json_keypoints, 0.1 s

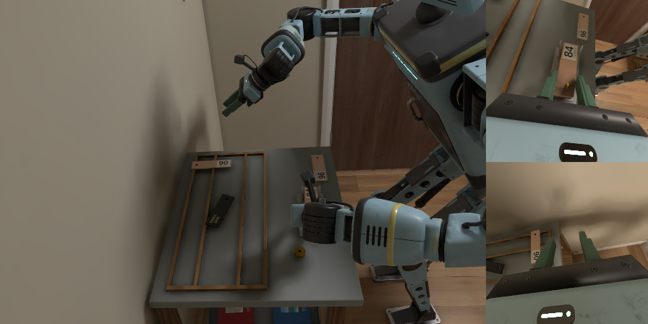R 648 -133 130, 77 -6 -63, -9 -100 -1, 46. L 457 265 57, -10 -77 -63, -99 13 0, 35. Base. Camera 607 932 754, 1 -78 -62, -99 6 -9
{"right": {"points": [555.4, -125.6, 206.1, 650.8, -100.2, 130.4, 644.9, -165.7, 129.6]}, "left": {"points": [468.5, 358.0, 132.7, 429.5, 268.7, 57.5, 483.8, 261.7, 57.5]}, "base": [0.0, 0.0, 0.000]}

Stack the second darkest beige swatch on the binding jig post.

{"right": {"points": [558.1, -122.8, 204.6, 653.5, -97.4, 128.9, 647.7, -162.9, 128.1]}, "left": {"points": [468.6, 357.9, 132.5, 424.1, 269.3, 57.4, 489.3, 260.9, 57.4]}}
